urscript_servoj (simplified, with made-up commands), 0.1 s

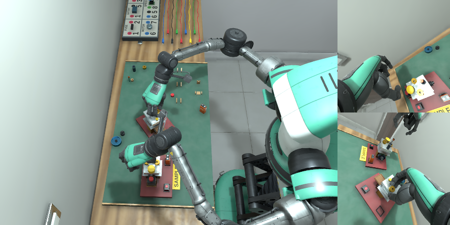R joints 98 57 -77 94 104 -67 -23, 553 -183 144, 0 0 -100, 52 86 0, 19, tips 14 29 124, 23 64 126, 6 62 124, -10 42 58, -22 41 52. L joints 95 28 -62 89 55 -94 51, 606 80 213, 0 0 -100, -100 0 0, 38, tips 15 -10 114, 15 -83 115, 6 -43 74, -10 -41 66, -22 -39 60. Torso joints 217. Base. Camera 488 522 1157, 2 -57 -82, -100 -2 0
right: servoj([1.7030, 0.9999, -1.3526, 1.6488, 1.8200, -1.1649, -0.4070])
right: rq_move(204)
right: set_thumb([0.014, 0.029, 0.124])
right: set_index([0.023, 0.064, 0.126])
right: set_middle([0.006, 0.062, 0.124])
right: set_ring([-0.010, 0.042, 0.058])
right: set_little([-0.022, 0.041, 0.052])
left: servoj([1.6602, 0.4914, -1.0893, 1.5602, 0.9524, -1.6422, 0.8957])
left: rq_move(154)
left: set_thumb([0.015, -0.010, 0.114])
left: set_index([0.015, -0.083, 0.115])
left: set_middle([0.006, -0.043, 0.074])
left: set_ring([-0.010, -0.041, 0.066])
left: set_little([-0.022, -0.039, 0.060])
set_torso([0.217])
set_base([0.000, 0.000, 0.0000])

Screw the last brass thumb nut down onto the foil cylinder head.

right: rq_move(206)
right: set_thumb([0.014, 0.030, 0.124])
right: set_middle([0.006, 0.063, 0.125])
right: set_ring([-0.010, 0.041, 0.064])
right: set_little([-0.021, 0.040, 0.057])
left: set_index([0.015, -0.082, 0.115])
left: set_middle([0.006, -0.044, 0.074])
left: set_little([-0.021, -0.039, 0.060])
set_base([0.000, 0.000, 0.0003])
